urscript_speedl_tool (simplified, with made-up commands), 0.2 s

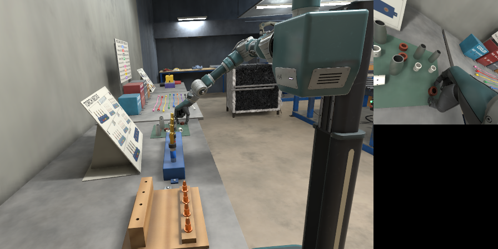R -46 361 1263, -1 100 0, -93 -1 37, 21, tips 15 22 124, 15 72 126, 7 44 74, -10 40 66, -21 39 60. Base. Camera 1180, -2 29 96, 100 5 0

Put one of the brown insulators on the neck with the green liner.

speedl(in_tool([0.000, 0.000, 0.000, 0.00, 0.00, 0.00]), a=5)
rq_move(218)
set_thumb([0.001, 0.021, 0.000])
set_index([0.002, -0.031, 0.000])
set_middle([0.000, 0.000, 0.000])
set_ring([0.000, 0.000, 0.000])
set_little([0.000, 0.000, 0.000])
set_base([0.000, 0.000, 0.00])
